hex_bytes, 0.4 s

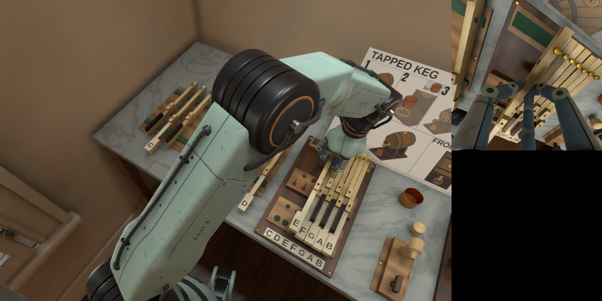R 280 672 394, -7 100 -1, 85 5 -53, 6, tips 0 -15 146, 5 8 143, -6 8 143. Base. Camera 743, -2 84 55, 100 2 0

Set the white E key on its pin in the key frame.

7F980A87E7FD8B07F7EA2800800800800800800800800800800800800
